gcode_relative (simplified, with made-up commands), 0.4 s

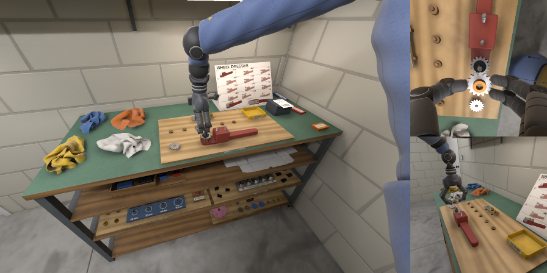R 747 -64 106, 1 0 -100, -99 -16 -1, 41, tips 0 -32 159, 15 31 160, -15 32 160. Camera 143 -15 511, 79 -9 -60, -12 -99 0

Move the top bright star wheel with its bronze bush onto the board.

G91 G1 X-7.4 Y35.7 Z-27.6 A0.0 B0.0 C0.0 S26.3
